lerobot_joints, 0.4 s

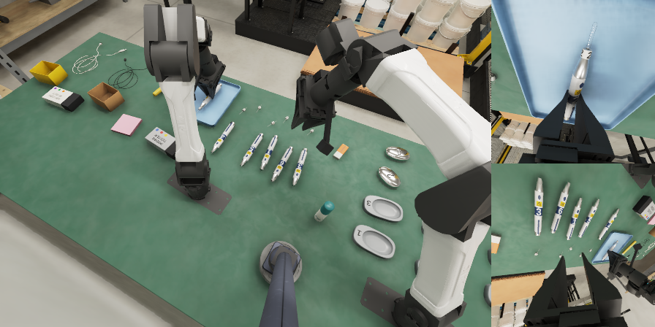R joints 55 34 52 69 80 22, 293 115 169, 10 45 -89, -59 74 31, 30. L joints -32 23 99 46 81 -27, 383 490 19, 25 -3 -97, -6 100 -5, 17. Camera -103 35 629, 43 26 -86, 52 -85 0
{"right_j1.pos": 55.0, "right_j2.pos": 34.1, "right_j3.pos": 51.6, "right_j4.pos": 68.7, "right_j5.pos": 79.7, "right_j6.pos": 22.2, "right_grip.pos": 41, "left_j1.pos": -31.7, "left_j2.pos": 23.4, "left_j3.pos": 98.9, "left_j4.pos": 46.1, "left_j5.pos": 80.7, "left_j6.pos": -27.2, "left_grip.pos": 22}

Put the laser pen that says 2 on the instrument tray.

{"right_j1.pos": 55.0, "right_j2.pos": 34.1, "right_j3.pos": 51.6, "right_j4.pos": 68.8, "right_j5.pos": 79.7, "right_j6.pos": 22.2, "right_grip.pos": 40, "left_j1.pos": -31.8, "left_j2.pos": 23.6, "left_j3.pos": 99.0, "left_j4.pos": 45.5, "left_j5.pos": 80.4, "left_j6.pos": -27.6, "left_grip.pos": 50}
